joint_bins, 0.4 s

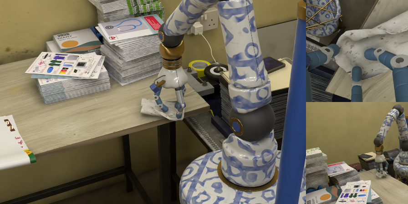R joints 33 11 -2 127 1 43 10, 338 -191 775, -1 1 -100, 70 -71 -2, 40, tips 0 -40 146, 20 11 146, -19 11 146. Torso joints 359. Camera -121 1049 1648, 33 -77 -54, -93 -37 -4

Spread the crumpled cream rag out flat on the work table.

129 139 127 111 128 137 126 74 128 128 128 128 128 128 128 128 128 128
